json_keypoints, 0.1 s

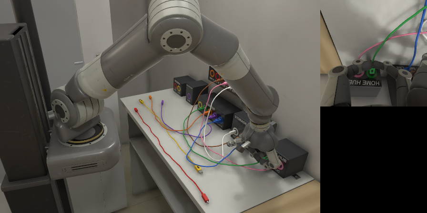R 652 -96 42, 26 9 -96, -24 97 2, 0, tips 0 -14 158, 30 126 155, 0 8 160, -30 126 155. Camera 123 -699 648, 22 85 -47, 97 -25 0
{"arm": {"points": [620.4, -106.5, 157.0, 654.6, -105.8, 41.5, 649.9, -86.4, 42.0], "thumb": [0.0, -14.1, 157.5], "index": [30.3, 126.3, 155.4], "middle": [0.0, 7.8, 160.2], "ring": [-30.3, 126.1, 155.4]}}

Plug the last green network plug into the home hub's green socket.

{"arm": {"points": [628.9, -104.2, 156.8, 663.4, -103.4, 41.4, 658.6, -84.0, 41.9], "thumb": [0.0, -12.2, 156.7], "index": [30.3, 126.4, 155.3], "middle": [0.0, 2.6, 157.5], "ring": [-30.3, 126.4, 155.2]}}
